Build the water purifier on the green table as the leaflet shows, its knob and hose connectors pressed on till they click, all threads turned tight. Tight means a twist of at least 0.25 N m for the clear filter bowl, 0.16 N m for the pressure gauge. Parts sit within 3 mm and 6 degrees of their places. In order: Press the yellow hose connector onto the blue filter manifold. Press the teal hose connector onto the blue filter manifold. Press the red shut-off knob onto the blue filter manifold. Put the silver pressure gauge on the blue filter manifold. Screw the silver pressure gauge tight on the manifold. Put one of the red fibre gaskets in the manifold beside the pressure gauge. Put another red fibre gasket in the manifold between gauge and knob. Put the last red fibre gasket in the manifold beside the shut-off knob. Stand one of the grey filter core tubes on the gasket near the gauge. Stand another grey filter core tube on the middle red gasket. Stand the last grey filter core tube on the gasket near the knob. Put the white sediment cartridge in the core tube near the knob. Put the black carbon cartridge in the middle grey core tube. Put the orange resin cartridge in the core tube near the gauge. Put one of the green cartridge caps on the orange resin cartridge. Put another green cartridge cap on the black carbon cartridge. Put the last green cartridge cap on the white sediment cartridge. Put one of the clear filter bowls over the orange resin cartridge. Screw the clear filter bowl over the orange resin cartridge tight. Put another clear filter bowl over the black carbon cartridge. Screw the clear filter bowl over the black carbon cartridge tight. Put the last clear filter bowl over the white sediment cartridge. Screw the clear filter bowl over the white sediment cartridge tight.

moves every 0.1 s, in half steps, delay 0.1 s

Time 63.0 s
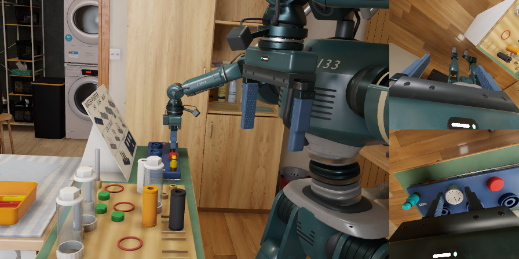C515 R489614615501600500531499405051e554528599 L533536390500600499457500590110e597486351

R500500500500388500500
R501500499500388500500e500500500
R500500500499388499500
R500500500499388499500e504504499
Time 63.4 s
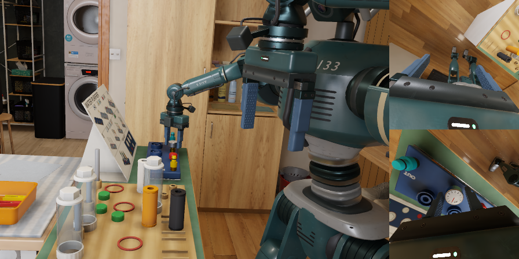C515 R489614615501600500591499459051e554528599 L533536390500600499457500590110e597485351

R500502500500388500500
R500500500500388500500e503504500
R500500500499386499500
R500500500499394499484e497502500
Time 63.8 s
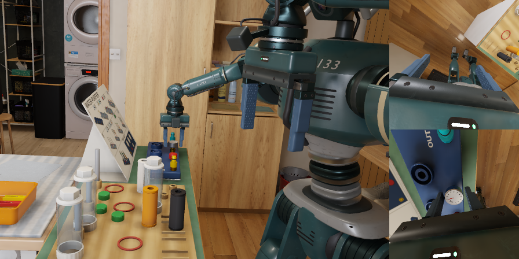C515 R489614615501600500587499549051e554528598 L533537390500600499457500590110e597486351

R500500500500434500500
R500500500500476500500
R500500500500496500500
hold
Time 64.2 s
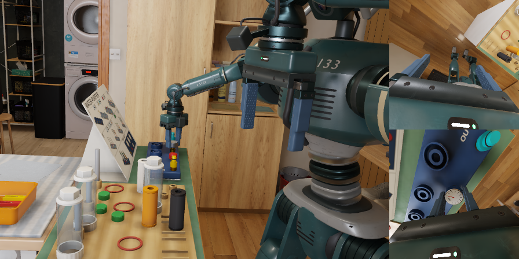C515 R488614615501600500569499572039e554528598 L533536390500600499457500590110e597485351

hold
R501500501500500500495
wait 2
R500500500500546500500
R500500500500590500500e500502500
R500500500500608500500
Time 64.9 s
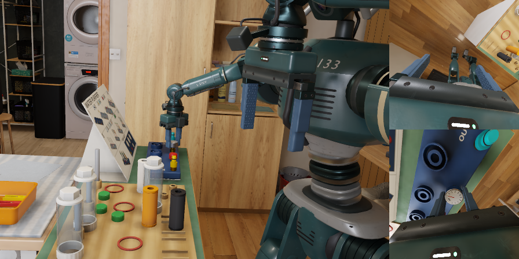C515 R488614615501600500589499546039e554528598 L533536390500600499457500590110e597485351

R501500501500610500500e503504500
R501500501500612500500
R500500500501610501500
R500500500501610501500e500496500
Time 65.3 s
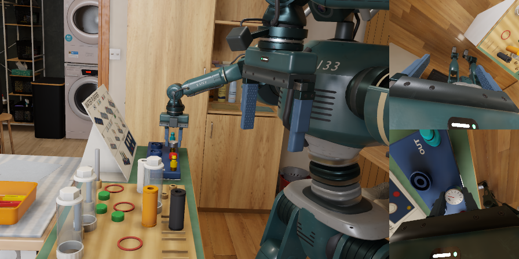C515 R488614615501600499597499478039e554528599 L533536390500600499457500590110e597486351

R500500500500610500500e500504500
R500500500500612500500
R500500500503610500500e500498500
R500500500501610499500
